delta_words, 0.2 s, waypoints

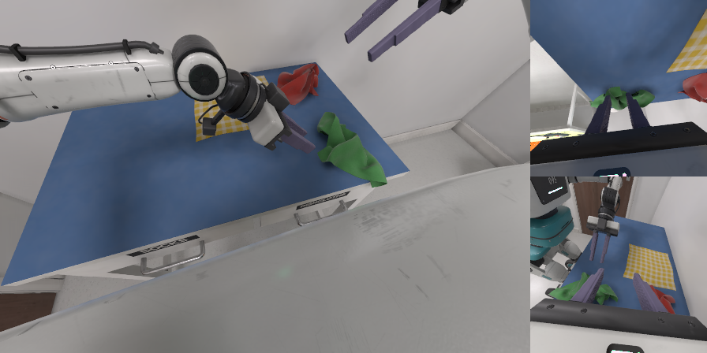R 201 170 431, -75 60 -27, -37 -4 93, 69. L 90 308 290, 67 71 20, -29 1 96, 35. Base. Head -19 58. Camera 1140, 0 85 53, 100 0 0

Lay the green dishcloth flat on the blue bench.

R right 3 up 1 tipnear 2 cw 2 tipleft 1 L right 15 down 9 away 3 cw 1 tipright 1 B500500500
